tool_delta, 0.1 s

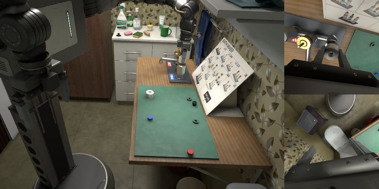R -229 351 416, 0 100 0, 44 0 90, 110. L 265 540 1153, 0 100 0, -2 0 -100, 41. Base. Camera 1561, 2 58 82, 100 -4 0

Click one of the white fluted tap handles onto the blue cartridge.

R500500500 L500500509500500500491 B500500500
